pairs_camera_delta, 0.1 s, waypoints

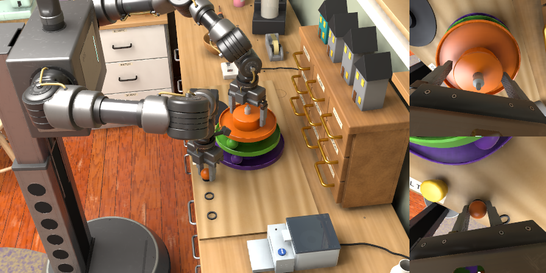R 6 120 1610, 5 76 64, 77 38 -52, 37. L 141 -69 1654, 6 76 65, 77 38 -51, 110. Base. Camera 2020, -5 -76 -65

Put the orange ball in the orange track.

R: position x=+0 y=+0 z=+0 rotation rx=+0.1 ry=-0.5 rz=-0.5 grip=-4 | L: position x=-16 y=-63 z=-29 rotation rx=-0.3 ry=-0.5 rz=-0.1 grip=-35 | base forward=+0 left=+0 turn_left=+0.0
